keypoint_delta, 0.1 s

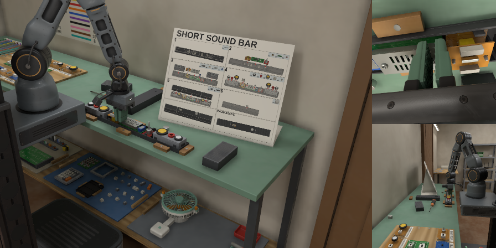R -221 653 1287, -1 100 0, -83 -1 56, 8. Base. Camera 695, 2 46 89, 100 -4 0

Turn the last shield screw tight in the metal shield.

R501500500504500497496500502 B500500500
